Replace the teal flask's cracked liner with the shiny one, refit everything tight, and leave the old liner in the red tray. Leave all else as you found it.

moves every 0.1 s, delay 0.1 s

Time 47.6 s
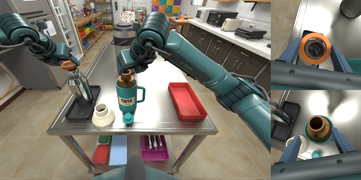C540 R493559348470576557588500547070e574556308 L426561364500576565600500500066e377529273 E500540

R499504503 L502505500
R497509508 L503509500
R494516515 L502510500
R492520519500500501490 L501509500
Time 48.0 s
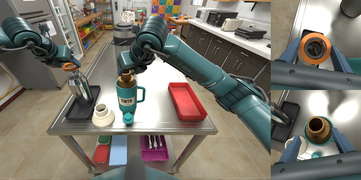C540 R493561350470577557588500547070e574557308 L427564364500576565600500499066e378529273 E500540

R492519517 L500512500
R493515513 L500515501
R495511509 L499515501
R497509506 L499513500
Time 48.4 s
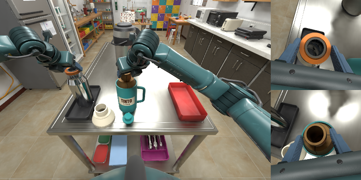C540 R489569357469576557588500547060e572560308 L427569365500576565600500499066e377531273 E500540

R499505503 L500510499
L500507500
L500504500
hold
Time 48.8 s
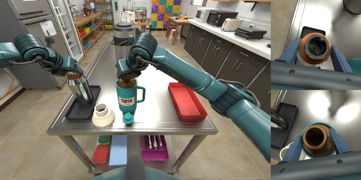C540 R489571358469576557588500547060e572561308 L427573365500576565600500499066e377533273 E500540

hold
L500500500500500500510
L500500500500500500506
hold
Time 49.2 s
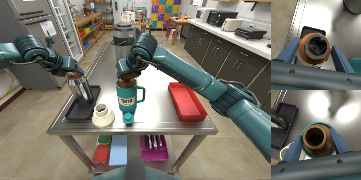C540 R489571358469576557588500547060e572561308 L427573364500576565600500499076e377533273 E500540

hold
L500499500
L501495500
L501491500500500500497
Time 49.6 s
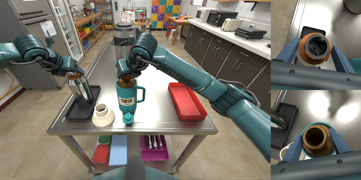C540 R489571358469576557588500547060e572561308 L427573364500576565600500500072e377533273 E500540

L500492500
L500495500
L500497500
hold
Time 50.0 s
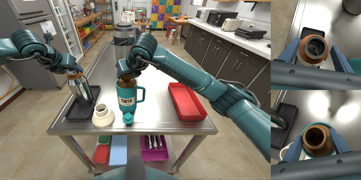C540 R489571358469576557588500547060e572561308 L427570364500576565600500499069e377532273 E500540

hold
R500500500500500500481 L500500500500500500472
hold
hold
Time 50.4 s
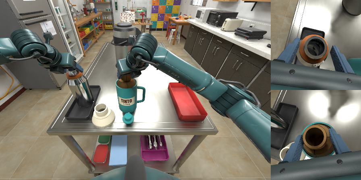C540 R489571358469576557588500547053e572561308 L427570364500576565600500499069e377532273 E500540

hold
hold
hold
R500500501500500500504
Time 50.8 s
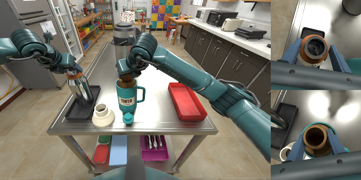C540 R489571358469576557588500547048e572561308 L427570364500576565600500499057e377532273 E500540

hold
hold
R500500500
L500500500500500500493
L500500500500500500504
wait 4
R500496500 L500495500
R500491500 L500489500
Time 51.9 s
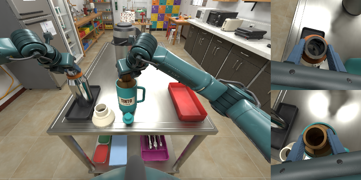C540 R489570358469576557588500547048e572561308 L427570364500576564600500499048e377532273 E500540

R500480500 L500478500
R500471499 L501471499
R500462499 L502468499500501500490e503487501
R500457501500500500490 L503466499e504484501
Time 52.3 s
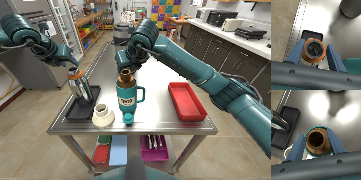C540 R489561358469576557588500547049e570557309 L428560364500576565600500499048e378530273 E500540

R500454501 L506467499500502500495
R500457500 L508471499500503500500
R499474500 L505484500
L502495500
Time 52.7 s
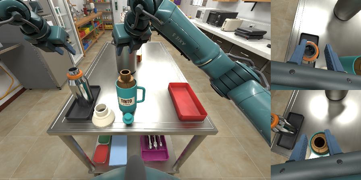C540 R489543358469576557588500547039e567545311 L430547364503576565600500496041e380524274 E500540

hold
R500500500500500500526 L500500500500500500529
hold
hold
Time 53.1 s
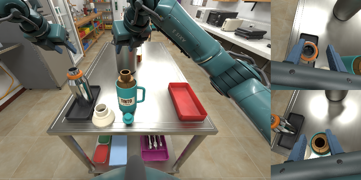C540 R489542358469577557588500547048e566544311 L430547364503576565600500496054e380524275 E500540

hold
hold
hold
hold
R500506500 L499505500
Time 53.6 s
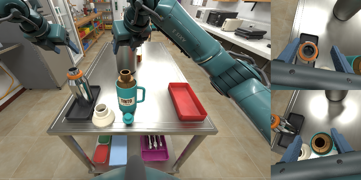C540 R489542358469576557588500547065e566544311 L430547364503576565600500496070e380524275 E500540

R500513500 L498511501500499500500
R500524500 L495519501500498500500
R500533500 L494527501500498500500
R499539499 L495532501500498500500
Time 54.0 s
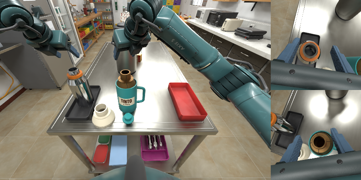C540 R489550358469576557588500547065e567547311 L429553364501576565600500498070e379525274 E500540

R499541499 L496533501
R500535500 L498528500
R500527500 L500522500
R500520499 L500516500
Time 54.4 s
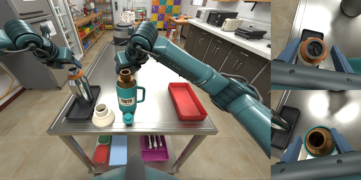C540 R489565358469576557588500547065e571557309 L427566364500576565600500499070e378530273 E500540

R500514499 L500512500
R500508500 L500507500
hold
hold
